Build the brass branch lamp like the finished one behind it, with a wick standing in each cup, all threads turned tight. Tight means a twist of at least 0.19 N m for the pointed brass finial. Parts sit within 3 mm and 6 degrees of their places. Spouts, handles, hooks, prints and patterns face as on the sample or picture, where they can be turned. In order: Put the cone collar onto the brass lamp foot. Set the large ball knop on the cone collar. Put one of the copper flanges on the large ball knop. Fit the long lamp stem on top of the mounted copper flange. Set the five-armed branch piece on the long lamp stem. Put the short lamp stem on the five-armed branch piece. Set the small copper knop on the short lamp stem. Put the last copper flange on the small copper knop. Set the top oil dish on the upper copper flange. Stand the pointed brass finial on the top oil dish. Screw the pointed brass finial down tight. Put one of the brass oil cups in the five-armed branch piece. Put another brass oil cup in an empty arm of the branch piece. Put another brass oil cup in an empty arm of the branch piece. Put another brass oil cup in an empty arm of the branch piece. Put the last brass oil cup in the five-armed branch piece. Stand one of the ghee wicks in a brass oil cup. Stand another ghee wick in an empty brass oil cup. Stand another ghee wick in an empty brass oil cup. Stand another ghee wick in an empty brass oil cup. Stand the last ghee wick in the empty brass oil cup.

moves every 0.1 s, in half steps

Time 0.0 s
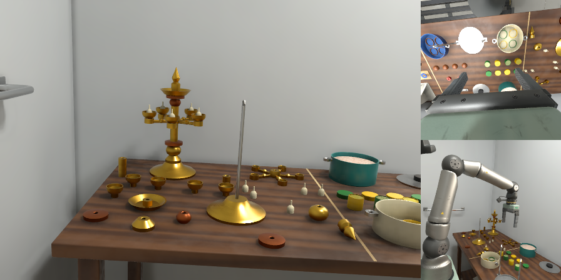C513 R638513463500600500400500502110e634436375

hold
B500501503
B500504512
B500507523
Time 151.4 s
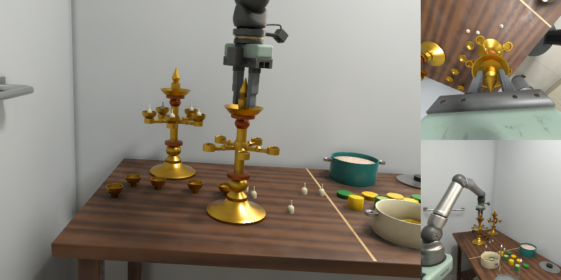C513 R519529469500600500565500424036e573448399

R500500500500394500500
R500500500500410500500
R500500500500436500500
R500500500500462500500
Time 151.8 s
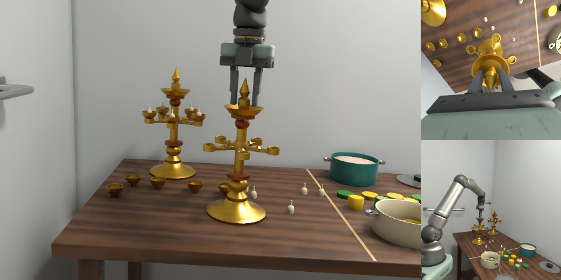C513 R519529468500600500597500474036e576449401

hold
hold
hold
R500500500500500500480
hold
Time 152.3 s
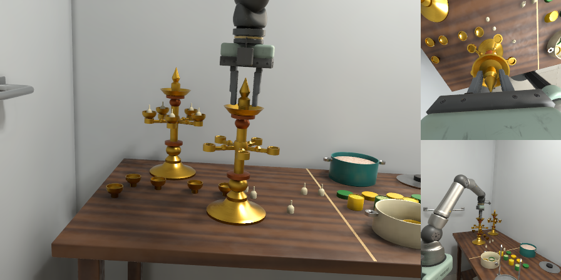C513 R519529469500600500597500477035e576449401

hold
hold
R500500500500524500500
R500500500500564500500
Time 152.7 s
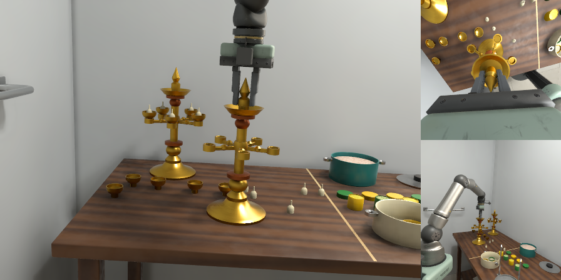C513 R519529469500600500596500471026e576449401

R500500500500592500500
R500500500500600500500
R500500500500600500500
R502500499500600500500
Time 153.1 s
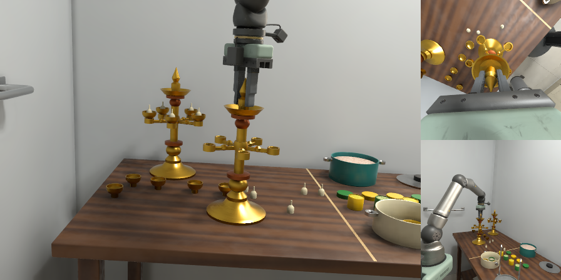C513 R519529469500600500551500414026e573448399

R502500499500602500500
R502500499500602500500
R502500499500600500500
R502500499499600498500
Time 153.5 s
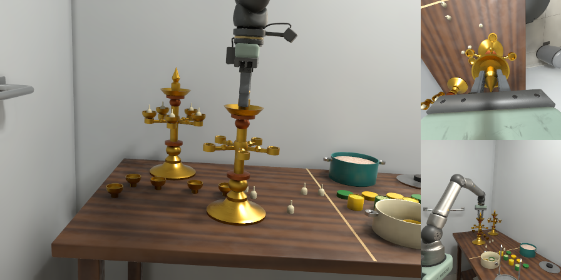C513 R519529469499600500477500403026e570448397

R502500499499602498500
R502500499500602500500
R502500499500602500500
R502500499499600498500
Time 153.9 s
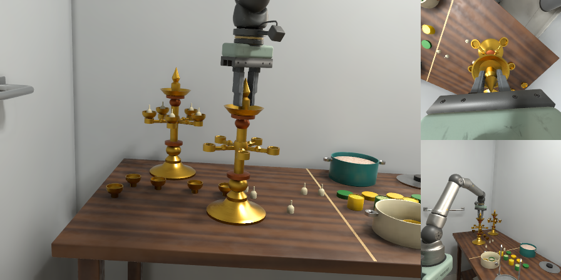C513 R519529469499600500415500447026e567448395

R502500499499600498500
R502500499500602500500
R502500499500602500500
R502500499500600500500
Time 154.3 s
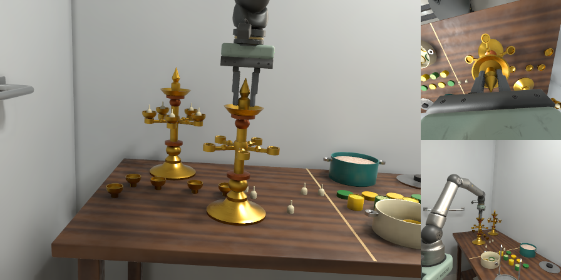C513 R519529469500600500402500522026e563448393

R502500499500600500500
R502500499500602500500
R500500500500602500500
R500500500500602500500
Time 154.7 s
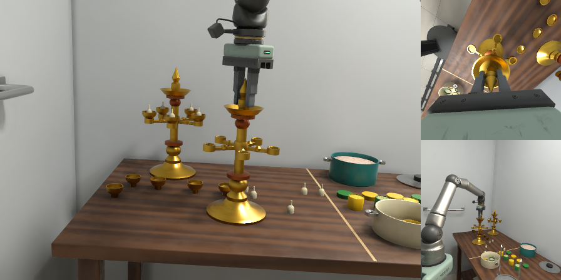C513 R519529469500600500445500584027e560449391

R500500500500602500500
R500500500500602500500
R500500500500602500500
R500500500500602500500
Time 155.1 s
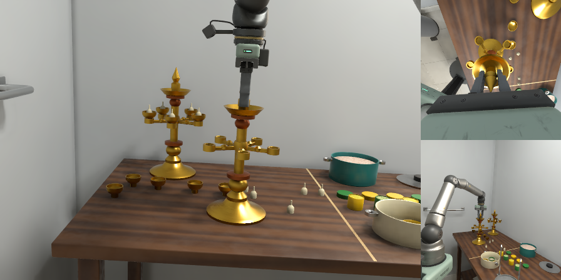C513 R519529469500600500519500598027e556450389

R500500500500602500500
R500502500500602500500
R500502500500580500500
R500500500500538500500
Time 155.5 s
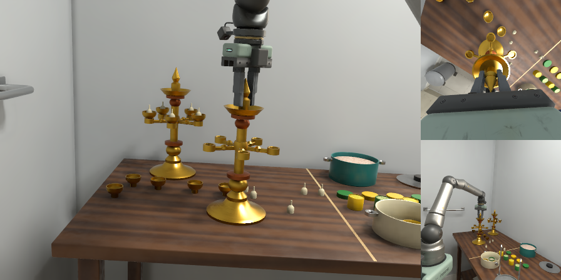C513 R519529469500600500578500562027e552451387

hold
hold
hold
hold
R500500500500500500516
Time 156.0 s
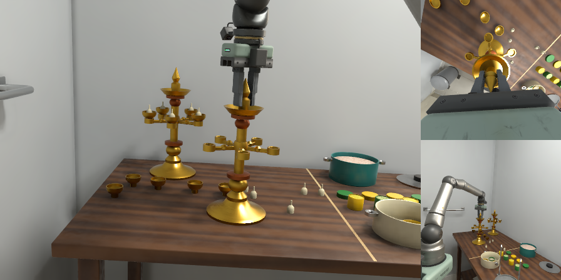C513 R519529469500600500581500559027e552451386

hold
hold
hold
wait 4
R495488508
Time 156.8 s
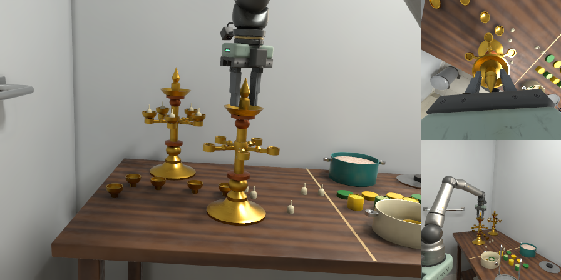C513 R519528469500600500581500559042e552451386

R486476519500498500500
R466474540503494501500
R448480556504488502500
R431494563506486506500
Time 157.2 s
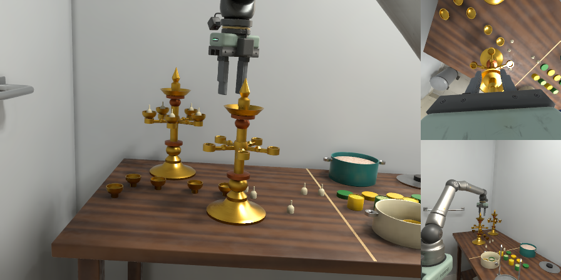C513 R510523478499600502577500564042e548456393

R423508561507486507516
R417524552507484507500
R414536543508482509500
R412546525508482509500
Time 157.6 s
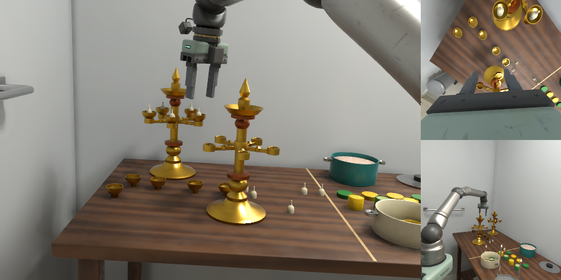C513 R494528488493600506570500572058e540470405

R413554512511484510500
R414562502509484511500
R419564495509486511500
R421568491509486511500
